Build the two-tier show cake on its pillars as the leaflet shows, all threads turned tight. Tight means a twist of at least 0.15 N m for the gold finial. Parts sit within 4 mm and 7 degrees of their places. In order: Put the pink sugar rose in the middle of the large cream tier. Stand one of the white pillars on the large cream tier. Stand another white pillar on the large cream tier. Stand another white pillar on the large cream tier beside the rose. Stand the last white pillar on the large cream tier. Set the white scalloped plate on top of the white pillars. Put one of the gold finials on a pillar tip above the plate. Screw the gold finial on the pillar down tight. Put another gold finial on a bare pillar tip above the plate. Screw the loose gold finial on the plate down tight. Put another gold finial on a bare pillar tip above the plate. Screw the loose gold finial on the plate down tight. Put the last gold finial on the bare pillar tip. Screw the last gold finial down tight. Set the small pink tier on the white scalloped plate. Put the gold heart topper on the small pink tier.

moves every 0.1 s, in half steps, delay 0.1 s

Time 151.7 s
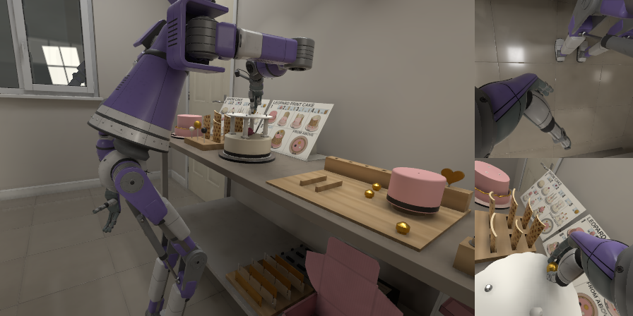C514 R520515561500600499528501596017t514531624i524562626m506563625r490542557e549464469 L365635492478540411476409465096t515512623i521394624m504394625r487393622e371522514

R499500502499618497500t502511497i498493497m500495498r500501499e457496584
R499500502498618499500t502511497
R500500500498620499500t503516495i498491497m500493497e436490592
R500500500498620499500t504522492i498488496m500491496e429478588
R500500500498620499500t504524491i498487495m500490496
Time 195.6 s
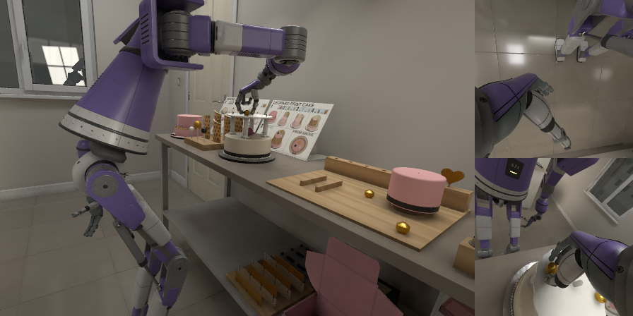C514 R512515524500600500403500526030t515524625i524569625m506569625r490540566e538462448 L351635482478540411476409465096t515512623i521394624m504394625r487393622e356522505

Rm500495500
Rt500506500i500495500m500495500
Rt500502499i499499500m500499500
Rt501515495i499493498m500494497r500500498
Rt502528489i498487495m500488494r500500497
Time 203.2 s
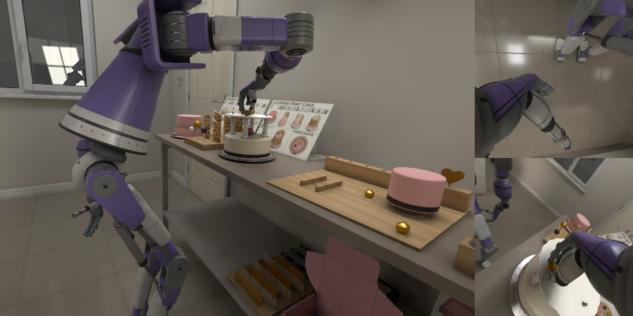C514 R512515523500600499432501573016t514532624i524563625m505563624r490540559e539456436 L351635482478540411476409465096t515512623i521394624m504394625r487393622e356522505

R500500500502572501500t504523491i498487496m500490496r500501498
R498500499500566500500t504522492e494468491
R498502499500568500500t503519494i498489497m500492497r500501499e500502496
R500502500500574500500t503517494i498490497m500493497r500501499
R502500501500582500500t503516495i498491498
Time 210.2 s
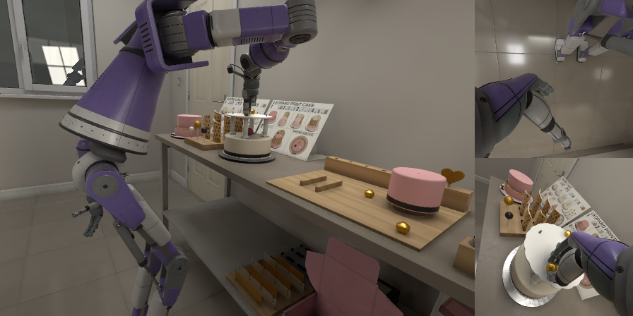C514 R512515523500600499519501598017t514531624i524563625m506563625r490542556e539452432 L351635482478540411476409465096t515512623i521394624m504394625r487393622e356522505

R501500503500616500500
R501500503498622499500e478500618
R500500500498618499500t504519494m500491496e467486618
R499500502498620499500t504522493i499490497m500490496e451450618
R499500502498620499500t504523492i499489497e445444604
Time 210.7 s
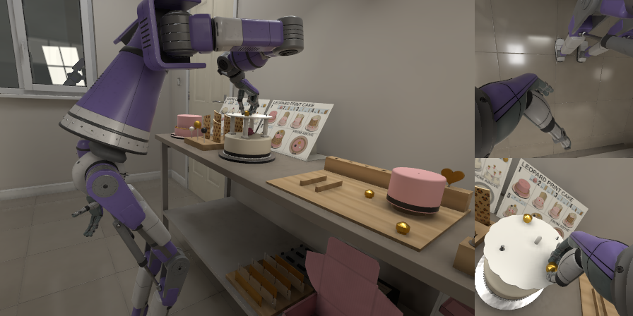C514 R512515523499600501594500534017t514531624i523563625m506562625r490543556e535454456 L351635482478540411476409465096t515512623i521394624m504394625r487393622e356522505

R500500500496620500500m499490496e442452589
R500500500496614500500t505522493e447460571
R500500500497600501500t505520493i498491496m499491496e448458557
R498498499499584502500t504518494i498492497m500492497e461472540
R498500499499572502500t504516495i498493497m500493497e449450537 Le501500503
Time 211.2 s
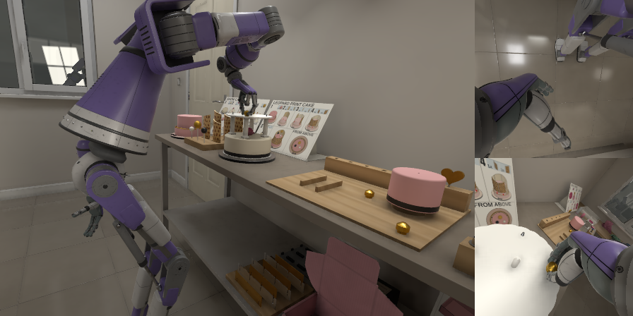C514 R512515524500600500578500438016t514531624i524562625m506562625r490543556e521441477 L350635482478540411476409466096t515512623i521394624m504394625r487393622e356522505

R500500500500548500500t504517494i498492497e450444528
R499498502500520500500t504519494i498491497m500492497
Rt504518494
Rt503516495i498492497m500493497
Rt503514496i499493498m500494498
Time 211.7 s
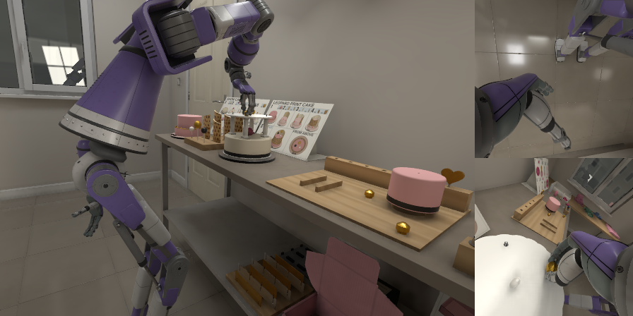C514 R512515524500600500551500414017t515531624i524563625m506562625r490543556e513433483 L351635482478540411476409465096t515512623i521394624m504394625r487393622e356522505

R500500500500496500500t501506498i500497499m500497499
R500500500500488500500t500499500i501500500m500501500e506502494
R500500500500452500500t500499500i500501500e521508482
R500500500500412500500t500499500i499502500m500502500e532506468
R501498498501388498500t500498500i499502500m500502500
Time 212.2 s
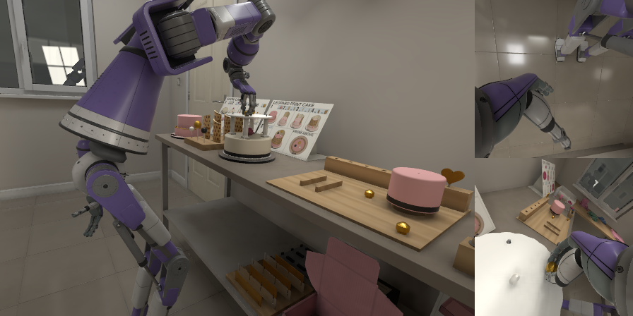C514 R512515524500600500571500429020t515529624i524565625m506564625r490543556e517434479 L351635482478540411476409466096t515512623i521394624m504394625r487393622e356522505

R500500500500384500500t500496500i500503500m500504500
R500500500500384500500t500497500e545498431
R500500500500384500500m500503500r500499503
R501500498502384501500t500499500r500499505e544496407
R501500498502386501500i500501500r500499505
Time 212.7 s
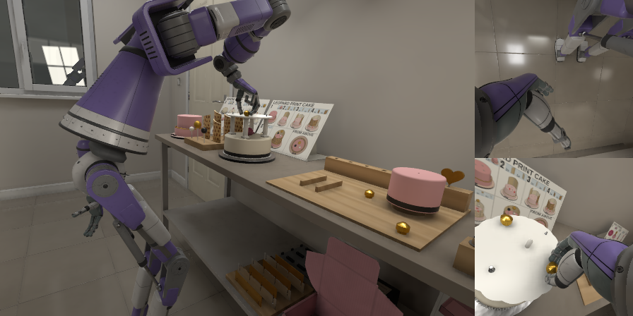C514 R512515524500600500598500518027t515525624i524568625m506568625r490543556e526432465 L351635482478540411476409466096t515512623i521394624m504394625r487393622e356522505

R500500500500386500500m500501500r500499506e534500396
R503500499500388500500r500499505
R503500499502396501500r500499504e514500421
R503500499501412503500
R503500499499424502500
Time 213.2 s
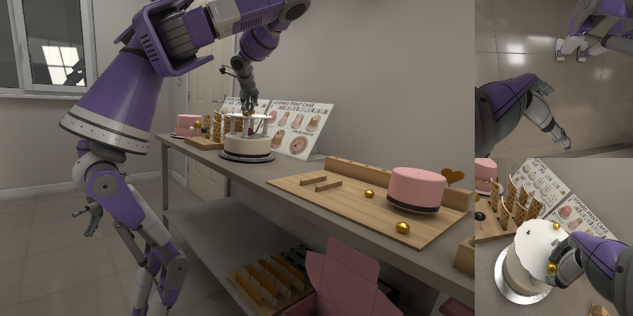C514 R511515523501600500535500594029t515525624i524569625m506569625r490541565e533432441 L350635482478540411476409465096t515512623i521394624m504394625r487393622e356522505

R503500502500436500500r500500501
R504498505502448501500e492482502
R502498504502454501500e516532486
R502500501502456501500e535578470
R501500498500456500500e536590473
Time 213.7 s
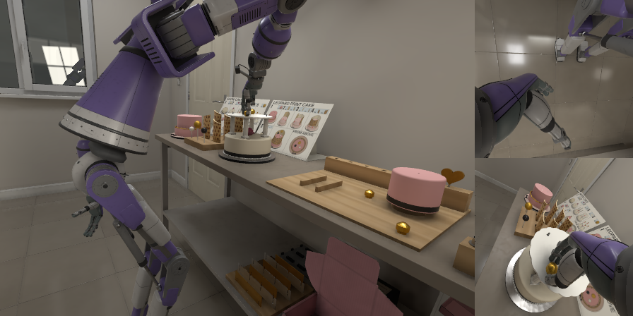C514 R512515524500600500479500598029t515525624i524569625m506569625r490540566e532430438 L350635482478540411476409466096t515512623i521394624m504394625r487393622e356522505

R501502498500446500500e529600483
R500500500500428500500e523612505
R501500498500412500500
R500502500500396500500
R499500502502394501500
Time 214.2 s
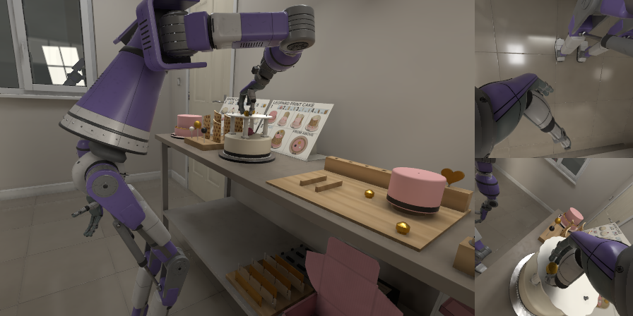C514 R512515523500600499429500571029t515525624i524569625m506569625r490540566e539455437 L351635482478540411476409465096t515512623i521394624m504394625r487393622e356522505

R499500502502426501500
R499500502501468498500
R500500500
hold
Rt500502500i500499500m500498500
